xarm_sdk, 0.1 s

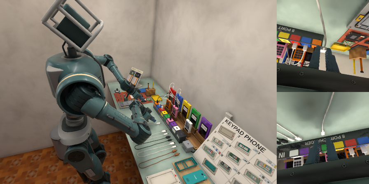R 490 -5 857, 70 -1 -71, 0 100 -1, 18. L 478 195 911, 71 1 -71, -1 100 0, 15. Base. Camera 93 -765 1584, 29 81 -51, 95 -32 3
right.set_servo_cartesian([489.6, -5.3, 857.5, -179.0, 44.7, -179.2])
right.set_gripper_position(137)
left.set_servo_cartesian([477.9, 194.7, 911.4, 179.8, 45.0, -179.6])
left.set_gripper_position(114)
base.move(0.0, 0.0, 0.0)

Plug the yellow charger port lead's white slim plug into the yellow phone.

right.set_servo_cartesian([490.1, -5.5, 856.0, -179.1, 44.6, -179.2])
left.set_servo_cartesian([478.3, 194.2, 911.2, 179.8, 45.0, -179.6])
left.set_gripper_position(0)
base.move(0.1, 0.3, 0.0)
